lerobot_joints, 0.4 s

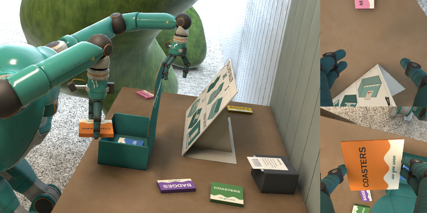R joints 145 101 -79 122 121 -105 -49, 384 -298 181, 0 1 -100, -26 96 0, 92, tips 0 -55 146, 12 54 147, -12 54 147. L joints 140 83 -96 70 -68 99 60, 579 393 145, -3 -6 -100, 74 67 -6, 97, tips 0 57 146, 12 -57 147, -12 -57 147. Torso joints 305. Base. Camera 625 -1457 728, -5 93 -37, 99 9 10
{"right_j1.pos": 145.3, "right_j2.pos": 101.3, "right_j3.pos": -79.1, "right_j4.pos": 122.0, "right_j5.pos": 121.4, "right_j6.pos": -105.1, "right_j7.pos": -49.1, "right_grip.pos": 73, "right_thumb_x.pos": 0.0, "right_thumb_y.pos": -55.5, "right_thumb_z.pos": 145.8, "right_index_x.pos": 11.5, "right_index_y.pos": 54.0, "right_index_z.pos": 146.9, "right_middle_x.pos": -11.5, "right_middle_y.pos": 53.6, "right_middle_z.pos": 146.6, "left_j1.pos": 140.3, "left_j2.pos": 82.6, "left_j3.pos": -96.5, "left_j4.pos": 70.4, "left_j5.pos": -68.2, "left_j6.pos": 99.4, "left_j7.pos": 59.8, "left_grip.pos": 77, "left_thumb_x.pos": 0.0, "left_thumb_y.pos": 57.4, "left_thumb_z.pos": 145.6, "left_index_x.pos": 11.5, "left_index_y.pos": -56.7, "left_index_z.pos": 146.8, "left_middle_x.pos": -11.5, "left_middle_y.pos": -56.6, "left_middle_z.pos": 146.7, "t1.pos": 304.6, "forward.pos": 0.0, "left.pos": 0.0, "turn_left.pos": 0.0}

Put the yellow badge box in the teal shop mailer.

{"right_j1.pos": 145.3, "right_j2.pos": 101.4, "right_j3.pos": -79.1, "right_j4.pos": 122.0, "right_j5.pos": 121.4, "right_j6.pos": -105.2, "right_j7.pos": -49.1, "right_grip.pos": 62, "right_thumb_x.pos": 0.0, "right_thumb_y.pos": -41.6, "right_thumb_z.pos": 146.0, "right_index_x.pos": 11.5, "right_index_y.pos": 43.0, "right_index_z.pos": 147.7, "right_middle_x.pos": -11.5, "right_middle_y.pos": 42.4, "right_middle_z.pos": 146.8, "left_j1.pos": 134.4, "left_j2.pos": 76.2, "left_j3.pos": -97.3, "left_j4.pos": 43.8, "left_j5.pos": -73.0, "left_j6.pos": 99.3, "left_j7.pos": 47.4, "left_grip.pos": 77, "left_thumb_x.pos": 0.0, "left_thumb_y.pos": 56.9, "left_thumb_z.pos": 145.6, "left_index_x.pos": 11.5, "left_index_y.pos": -56.3, "left_index_z.pos": 146.8, "left_middle_x.pos": -11.5, "left_middle_y.pos": -56.5, "left_middle_z.pos": 146.8, "t1.pos": 304.5, "forward.pos": 0.0, "left.pos": -0.2, "turn_left.pos": 0.0}
